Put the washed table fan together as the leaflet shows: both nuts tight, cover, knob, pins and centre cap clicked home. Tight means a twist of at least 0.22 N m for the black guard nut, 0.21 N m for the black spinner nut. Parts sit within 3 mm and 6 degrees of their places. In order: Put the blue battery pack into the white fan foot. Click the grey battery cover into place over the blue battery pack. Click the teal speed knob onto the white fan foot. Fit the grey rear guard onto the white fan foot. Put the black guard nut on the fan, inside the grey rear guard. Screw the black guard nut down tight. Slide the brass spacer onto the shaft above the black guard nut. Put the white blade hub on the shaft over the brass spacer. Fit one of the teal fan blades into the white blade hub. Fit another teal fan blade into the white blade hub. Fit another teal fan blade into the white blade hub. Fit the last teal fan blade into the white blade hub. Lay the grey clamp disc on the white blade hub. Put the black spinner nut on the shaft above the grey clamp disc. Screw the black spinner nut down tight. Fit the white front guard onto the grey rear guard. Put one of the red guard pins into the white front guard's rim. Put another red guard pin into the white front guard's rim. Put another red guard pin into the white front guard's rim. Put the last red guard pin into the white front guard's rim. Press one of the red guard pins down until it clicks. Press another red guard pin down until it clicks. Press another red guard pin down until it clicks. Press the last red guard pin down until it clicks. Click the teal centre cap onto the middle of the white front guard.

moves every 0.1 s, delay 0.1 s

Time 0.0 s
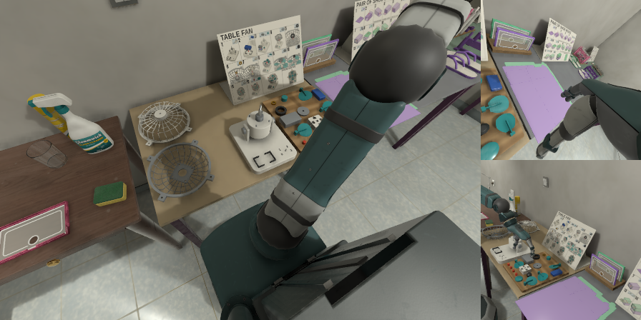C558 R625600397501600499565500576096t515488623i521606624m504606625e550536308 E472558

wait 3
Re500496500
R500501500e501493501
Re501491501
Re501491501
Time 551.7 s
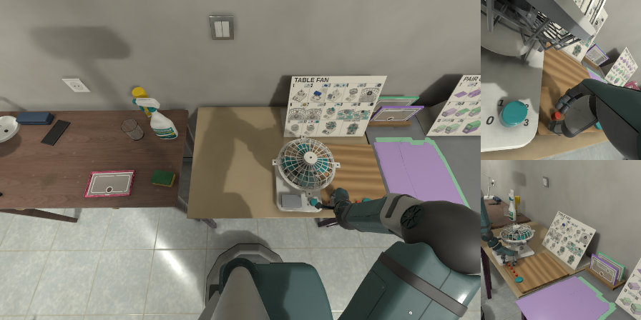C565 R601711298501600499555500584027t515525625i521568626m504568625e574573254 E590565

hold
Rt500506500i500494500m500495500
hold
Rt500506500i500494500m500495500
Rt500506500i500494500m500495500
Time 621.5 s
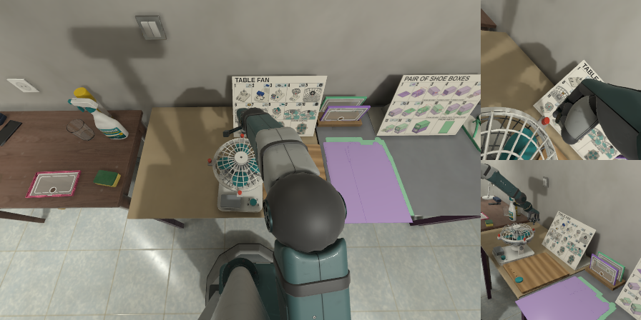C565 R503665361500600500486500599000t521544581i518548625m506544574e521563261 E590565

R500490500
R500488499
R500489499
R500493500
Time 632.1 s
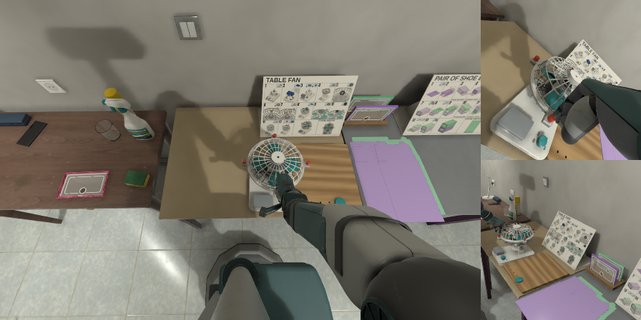C565 R536671298500600501508499600000t521544581i517549625m506544574e534538236 E590565

R500500498i500498499
R500491499
R500483499
R500483499i500499500
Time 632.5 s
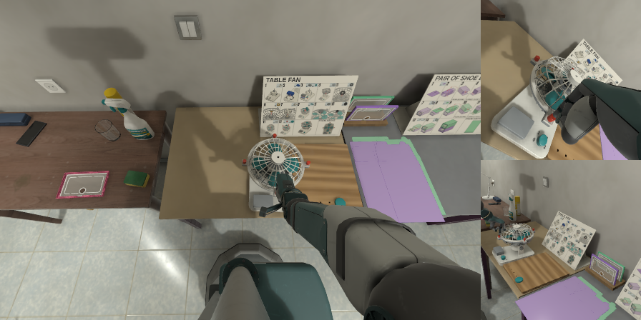C565 R535670298500600500508500600000t521544581i517547624m506544574e534536233 E590565

R500488500i500499500
Ri500501500
hold
hold
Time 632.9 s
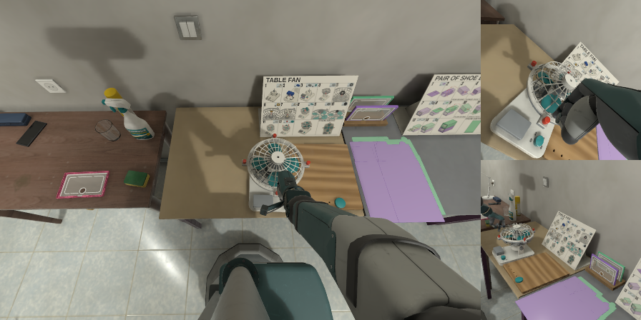C565 R535665298500600500508500600000t521544581i517547624m506544574e534534228 E590565

hold
Ri500502501
hold
hold
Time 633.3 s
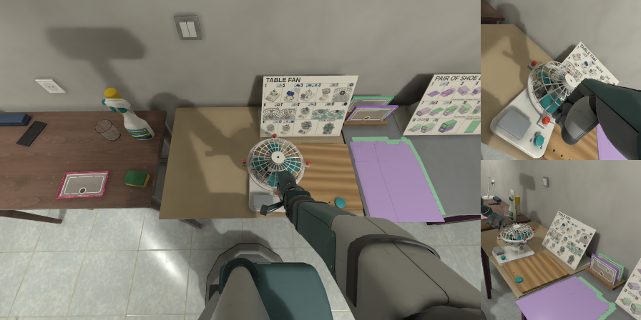C565 R535665298500600500508500600000t521544580i518546624m506544574e534534229 E590565

hold
R500494500
R502489502
R507485509500501500500
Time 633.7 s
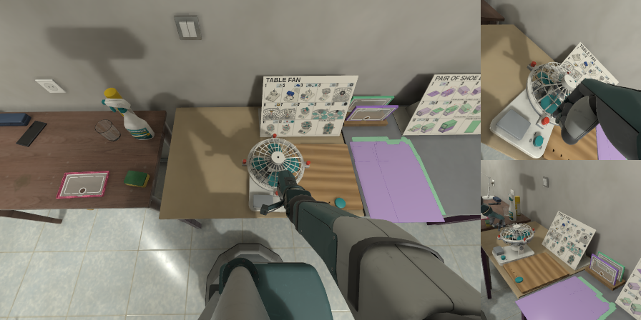C565 R536663298500600500508500600000t521544581i518547624m506544574e534533228 E590565

R514485517500503500500
R522490526500505500500
R529496533500506500500
R537500538500507500500
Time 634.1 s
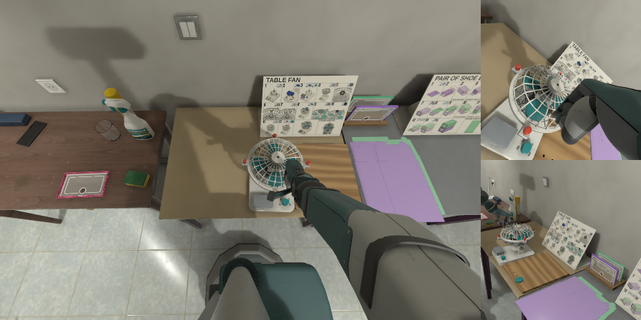C565 R542658307500600500513500599000t521544581i518547624m506544574e535533227 E590565

R542500539500508500500
R542500536501507500500
R540501531501506499500
R534506523501505499500
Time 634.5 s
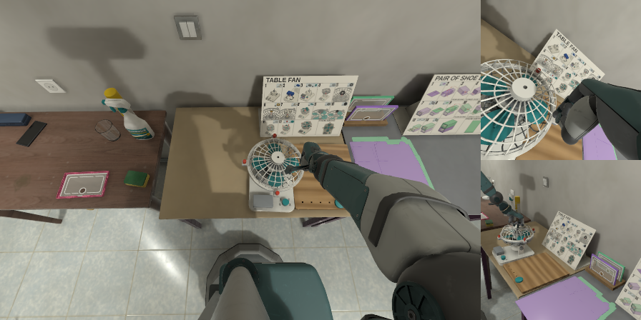C565 R559658323500600500524500597000t521544580i518547624m506544574e541539236 E590565

R526512516501504500500
R515514508
R507513503
R502508500
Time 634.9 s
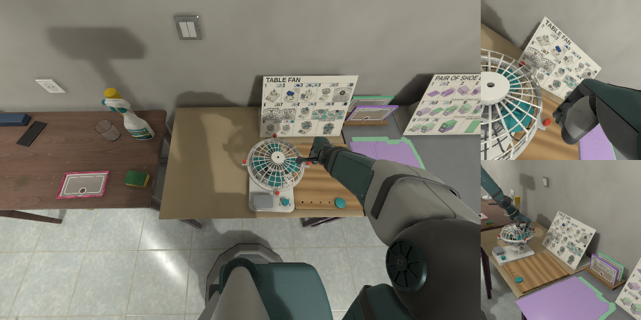C565 R568663329500600500528500596000t521544580i518547624m506544574e546545243 E590565

R501502499500500500500
hold
R500500499
hold
hold
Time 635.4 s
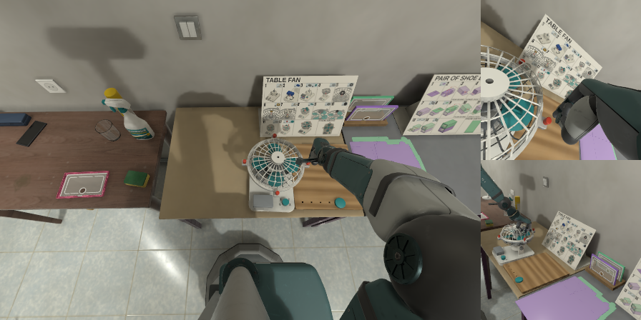C565 R568665329500600500529500596000t521544580i518547624m506544574e547546244 E590565

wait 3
R501506499
R502512499501501500500
R501514499
R500511499
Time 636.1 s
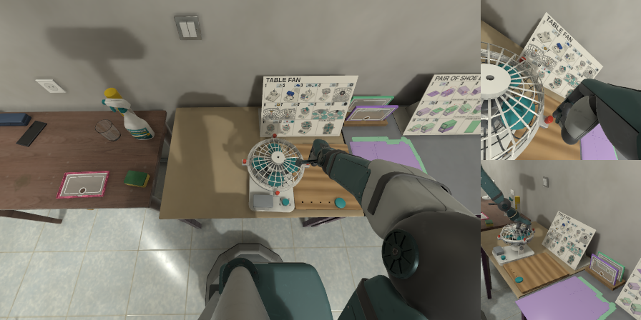C565 R568667328500600500529500596000t521544580i518547624m506544574e547547245 E590565

R499510498
R499509498i499501500
R499511497
R499512497
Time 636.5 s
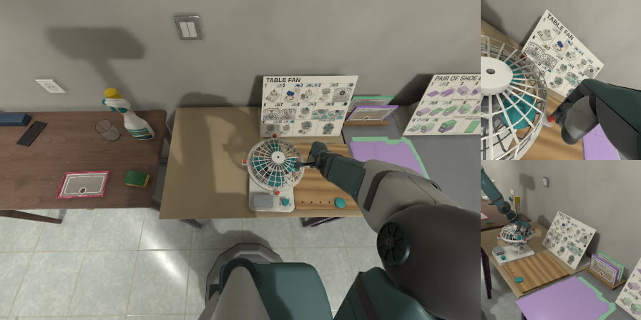C565 R568670329500600501529499596000t521544580i518548624m506544574e548549247 E590565

Ri499502501
Ri500501500
Ri499502501
hold
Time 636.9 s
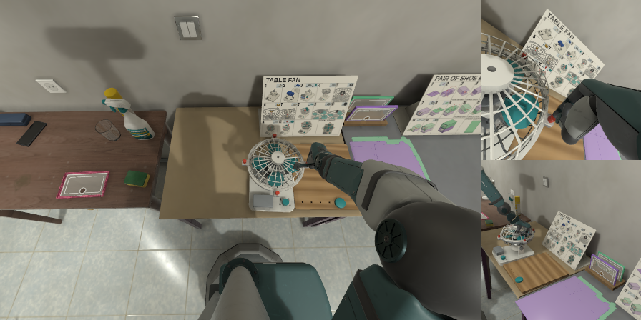C565 R568672329500600502529498596000t521544580i517548624m506544574e548549248 E590565

Ri499502501
R500504497i500501500
R500500498i500499500
R501491500i500499500
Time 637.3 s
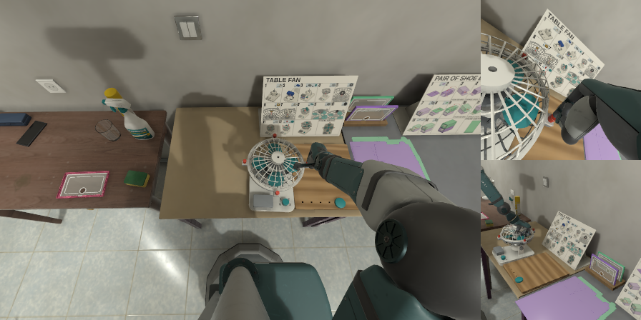C565 R568671328500600501529499596000t521544581i517549625m506544574e548549248 E590565

R500483500
R500482500
R500488500
R500494500
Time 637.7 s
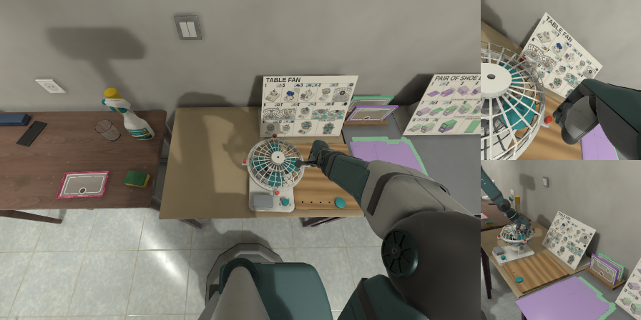C565 R568666328500600501529499596000t521544580i517547624m506544574e547546245 E590565

R500498500
hold
hold
hold
hold
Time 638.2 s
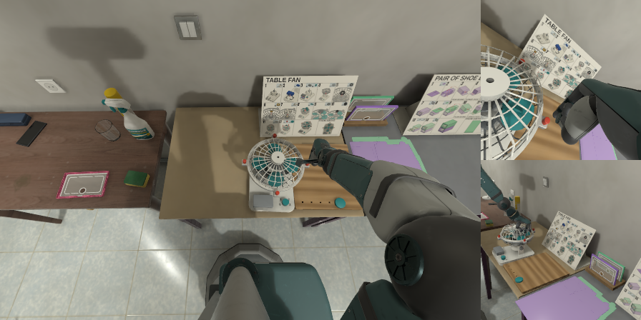C565 R568665328500600501529499596000t521544580i517547624m506544574e547546244 E590565

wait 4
Rt500501506i499508502m500500503
Rt499493527i498522505m499503520
Rt496471542i501545503m498523542
Rt495452536i502550499m498546545
Rt496451517i504534497m499558530
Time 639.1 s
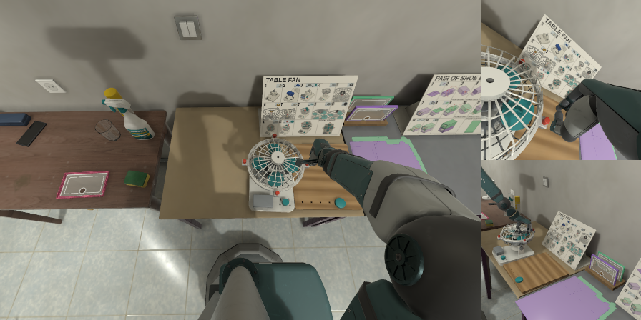C565 R568665328500600501529499596020t518530615i516577629m505553607e547546244 E590565

Rt499472503i504519496m500537510
Rt500486498m500521500
Rt500494498m500508499
hold
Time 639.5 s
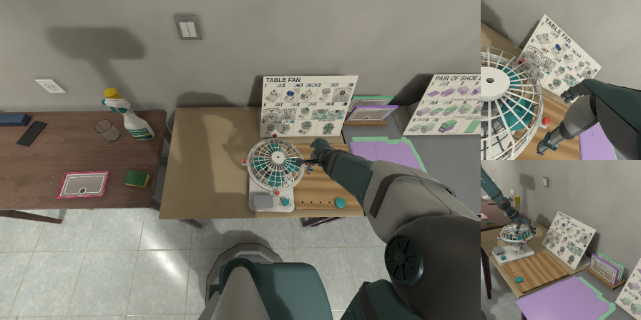C565 R568665328500600501529499596096t516490624i521604625m504603625e547546244 E590565

hold
R504503498500501500500t499513501i500491501m500490500
R510508495500502500500t499518502i500488501m500488500
R520517489500504500500t500516501m500488500
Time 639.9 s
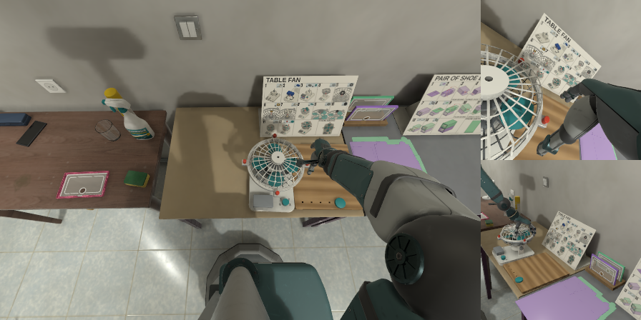C565 R569666328500600501530499595090t515495624i521598626m504601625e547546244 E590565

R528524484500506500500t500511500i500496498m500488500
R535530479500507499500t500505500i500494499m500490500
R540535475499508499500t500503500i500497500m500495500
R542537472499509500500i500496500m500497500
